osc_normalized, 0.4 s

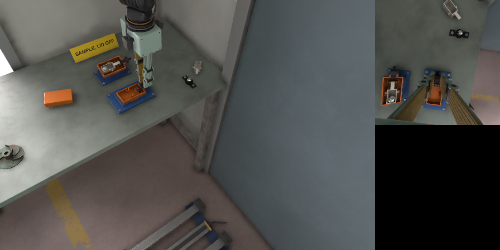R 767 419 57, 0 0 -100, 0 -100 0, 20. Camera 403 -267 835, 38 44 -81, 80 -59 6

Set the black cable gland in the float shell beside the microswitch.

[-0.001, 0.000, -0.022, 0.000, 0.000, 0.000, 0.64]
